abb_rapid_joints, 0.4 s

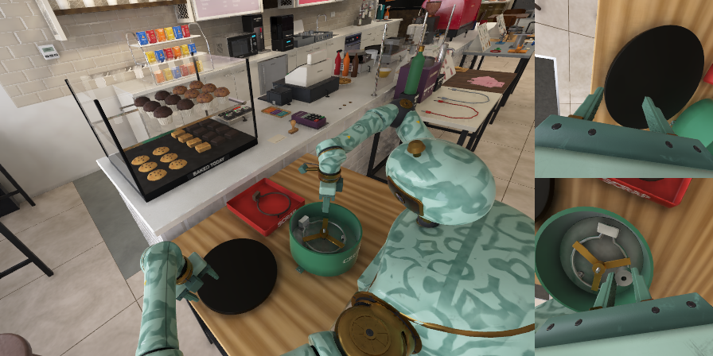R joints 138 30 -106 119 -93 95 -158, 426 -97 145, 1 0 -100, 53 -85 1, 27. L joints 100 67 -80 95 137 -105 61, 533 345 69, 0 -31 -95, 0 -95 31, 69. Torso joints 194. Base. Camera 90 442 730, 61 -52 -59, -69 -72 -8
T_ROB_R: MoveAbsJ [137.7,30.3,-105.6,118.6,-93.5,94.6,-158.2], vmax, fine, tool0;
T_ROB_R: g_MoveTo 27.0;
T_ROB_L: MoveAbsJ [100.2,66.7,-80.3,94.8,136.8,-104.5,61.0], vmax, fine, tool0;
T_ROB_L: g_MoveTo 68.7;
Set_torso [194.2];
Set_base [0.0,0.0,0.0];

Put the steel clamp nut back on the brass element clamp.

T_ROB_R: MoveAbsJ [133.9,22.0,-102.5,120.4,-94.0,90.5,-152.8], vmax, fine, tool0;
T_ROB_R: g_MoveTo 17.2;
Set_base [0.1,0.1,0.0];
